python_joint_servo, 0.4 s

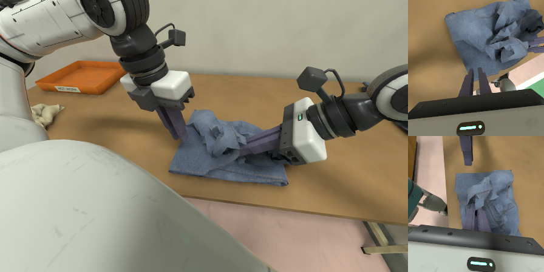R joints 94 27 -84 108 109 -61 -21, 370 86 894, -11 61 -79, 99 17 0, 7. L joints 124 73 -92 139 114 -93 77, 298 237 916, 13 -11 -98, 14 -98 13, 14. Torso joints 217. Base. Head 35 48. Camera 134 45 1184, 55 38 -74, 57 -82 0
right.servo_j([1.635, 0.466, -1.459, 1.883, 1.894, -1.058, -0.364])
right.gripper.move(0.007)
left.servo_j([2.156, 1.275, -1.610, 2.428, 1.997, -1.621, 1.341])
left.gripper.move(0.014)
torso.move(0.217)
base.move(0.000, 0.000, 0.000)
head.move(0.611, 0.837)

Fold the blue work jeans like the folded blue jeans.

right.servo_j([1.619, 0.465, -1.473, 1.889, 1.874, -1.043, -0.363])
right.gripper.move(0.005)
left.servo_j([2.098, 1.185, -1.739, 2.460, 1.902, -1.531, 1.461])
